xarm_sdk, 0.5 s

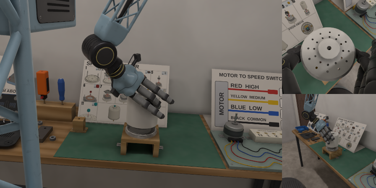R 562 -233 980, 55 -47 -69, -64 -77 2, 113, tips 0 -71 176, 30 107 171, 0 65 177, -30 102 174. Base. Camera -286 -278 1285, 95 6 -32, 9 -99 6
arm.set_servo_cartesian([561.6, -233.3, 980.3, 178.7, -46.1, -38.5])
arm.set_gripper_position(628)
arm.move_thumb(0.0, -71.0, 175.6)
arm.move_index(30.3, 107.1, 170.8)
arm.move_middle(0.0, 64.9, 177.4)
arm.move_ring(-30.3, 102.1, 173.9)
base.move(0.0, 0.0, 0.0)

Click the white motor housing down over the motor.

arm.set_servo_cartesian([560.7, -232.7, 977.7, 178.7, -46.1, -38.5])
arm.set_gripper_position(547)
arm.move_thumb(0.0, -36.4, 175.3)
arm.move_index(30.3, 106.7, 171.0)
arm.move_middle(0.0, 11.6, 169.3)
arm.move_ring(-30.3, 108.2, 169.7)
